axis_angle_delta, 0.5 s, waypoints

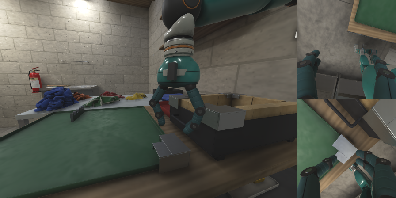R 361 -194 103, 0 0 -100, -82 -57 0, 46, tips 0 -32 145, 12 31 147, -12 31 147. L 301 364 303, 0 0 -100, 0 -100 0, 126, tips 0 75 145, 12 -74 147, -12 -74 147. Base. Head -26 12. Camera 187 -40 207, 88 -43 -20, -43 -90 0

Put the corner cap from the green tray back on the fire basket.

right position: -0.1 0.0 -1.7; rotation: 0.00 0.05 -1.00 0.5; gripper: 8.0; thumb: 0.0 -1.8 0.1; index: 0.0 1.8 0.0; middle: 0.0 1.8 0.0
left position: 0.0 0.0 0.0
base: 0.0 0.0 0.0
head: 0.1 0.0
